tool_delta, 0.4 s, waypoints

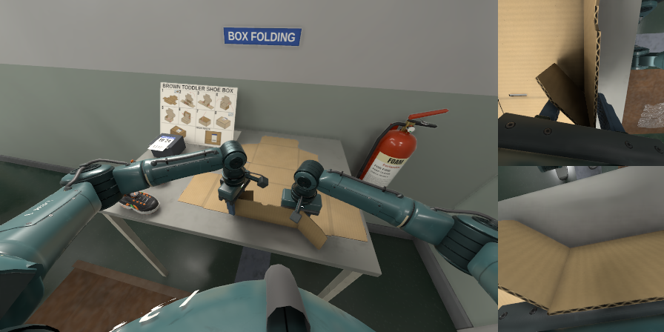R 154 518 321, 0 100 0, -98 0 21, 50. L -41 482 354, 0 100 -1, -47 -1 -88, 50. Base. Head 9 41. Camera 533, 0 66 75, 100 0 0

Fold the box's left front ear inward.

R500499513500500499500 L527502501500501567500
